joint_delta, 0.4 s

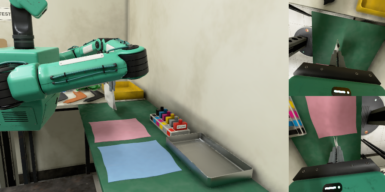R joints 100 -5 -82 100 100 -95 3, 388 166 165, 3 1 -100, -97 -22 -3, 3. L joints 103 83 -81 139 107 -103 -19, 346 354 162, 2 1 -100, 98 22 2, 3. Torso joints 504. Base. Camera 409 -997 428, 12 96 -25, 99 -11 2

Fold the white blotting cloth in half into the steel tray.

R498620503594494494474498 L529344460496493546646497 B500500500
